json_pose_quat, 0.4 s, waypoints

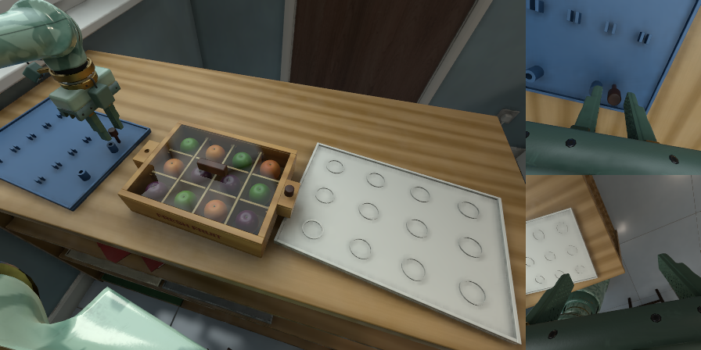R 542 -384 303, 0 0 -100, 0 -100 0, 110. L 424 527 51, 0 0 -100, 99 10 0, 29. Base. Head 26 52. Camera 188 33 441, 55 27 -79, 44 -90 0
{"right": {"position": [0.542, -0.384, 0.303], "rotation": [0.000, -1.000, 0.000, 0.001], "gripper": 0.110}, "left": {"position": [0.424, 0.527, 0.051], "rotation": [0.001, 0.670, 0.743, -0.001], "gripper": 0.029}, "base": [0.000, 0.000, 0.000], "head": [0.455, 0.916]}

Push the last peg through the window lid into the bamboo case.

{"left": {"position": [0.424, 0.527, 0.055], "gripper": 0.000}}
